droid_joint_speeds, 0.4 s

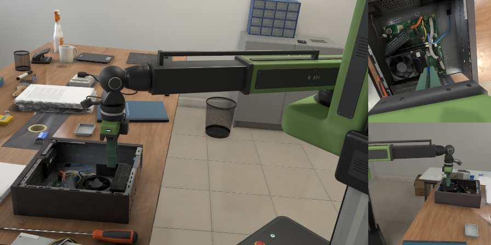R joints -66 261 0 -90 21, 366 715 99, 0 0 -100, 71 -71 0, 6. Torso joints 606. Camera -467 1275 689, 64 -65 -41, -69 -72 8

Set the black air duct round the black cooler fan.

[0.00, -0.002, 0.00, 0.00, 0.00, 1.00, 0.000]
